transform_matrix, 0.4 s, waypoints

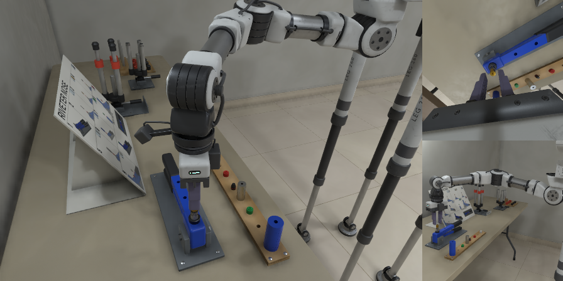R 793 319 905, 1 0 -100, -14 -99 0, 26. Base. Camera 856 709 1293, -20 -81 -55, -97 22 2
matrix: 0.990 -0.140 0.006 0.793 -0.140 -0.990 0.000 0.319 0.006 -0.001 -1.000 0.905; gripper: 0.026
base: 0.000 0.000 0.000

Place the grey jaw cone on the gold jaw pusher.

matrix: 0.830 -0.557 0.004 0.768 -0.557 -0.830 0.007 0.291 -0.001 -0.007 -1.000 0.931; gripper: 0.030
